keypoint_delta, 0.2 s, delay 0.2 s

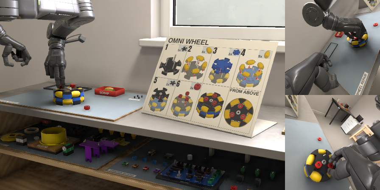R -321 280 1436, 1 100 0, 11 -1 -99, 13, tips 15 33 124, 24 61 125, 6 61 124, -10 42 56, -22 42 51. L -514 226 1517, 0 100 -1, -85 0 -53, 14, tips 17 -27 106, 17 -67 108, 6 -44 74, -10 -40 66, -21 -39 60. Base. Camera 361, 0 22 98, 100 1 0

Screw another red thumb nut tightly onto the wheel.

R502500498517500484481501522t502511497i498493498m500496499r500500500l500500500 L500500500503500502496500498t500500500i500500500m500500500r500500500l500500500 B500500500
